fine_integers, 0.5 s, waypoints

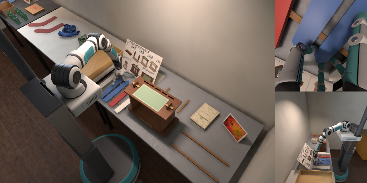R 561 250 19, 0 -3 -100, 33 94 -3, 45, tips 0 -31 147, 113 -37 129, 18 25 147, -17 24 147, -113 -37 129. Base. Camera -127 -747 1365, 39 46 -79, 67 -73 -9
56061,24950,1927,5284,30921,-532,4510,0,-3072,14681,11256,-3709,12932,1841,2549,14719,-1742,2380,14675,-11295,-3678,12875,0,0,0

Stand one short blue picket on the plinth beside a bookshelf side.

55928,24808,3028,5284,30919,-534,2600,0,-2002,14131,10499,-3388,13593,1187,1596,14168,-1208,1620,14254,-10436,-3359,13596,-6,-3,0
